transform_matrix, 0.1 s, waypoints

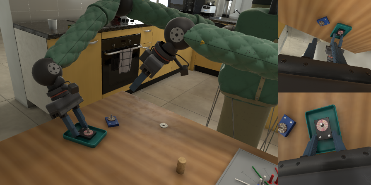R 911 -410 25, -10 51 -86, 98 20 0, 40. L 776 -286 178, 16 -54 -83, 97 26 1, 40. Camera 1317 59 455, -77 -47 -43, -55 83 6
right matrix: -0.171 0.980 -0.099 0.911 0.839 0.198 0.507 -0.410 0.516 0.004 -0.856 0.025; gripper: 0.040
left matrix: -0.209 0.965 0.157 0.776 0.804 0.261 -0.535 -0.286 -0.557 0.014 -0.830 0.178; gripper: 0.040

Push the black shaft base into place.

right matrix: -0.178 0.979 -0.104 0.910 0.837 0.206 0.507 -0.411 0.518 0.003 -0.855 0.022; gripper: 0.030
left matrix: -0.208 0.965 0.158 0.776 0.804 0.261 -0.535 -0.286 -0.558 0.016 -0.830 0.178
